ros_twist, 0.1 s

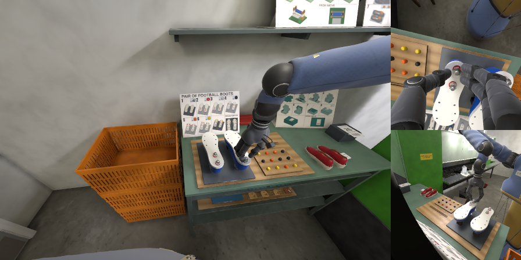R 589 -52 159, 0 0 -100, -62 79 0, 19, tips 0 -21 176, 15 20 178, -15 20 178. Base. Camera 136 27 638, 72 29 -64, 37 -93 0

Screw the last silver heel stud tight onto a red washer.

twist: {linear: {x: -0.002, y: -0.001, z: -0.007}, angular: {x: -0.02, y: 0.05, z: 1.91}}
gripper: {position: 0.019}
thumb: {thumb_x: 0.000, thumb_y: 0.000, thumb_z: 0.000}
index: {index_x: 0.000, index_y: 0.000, index_z: 0.000}
middle: {middle_x: 0.000, middle_y: 0.000, middle_z: 0.000}
cmd_vel: {linear: {x: 0.000, y: 0.000}, angular: {z: 0.00}}
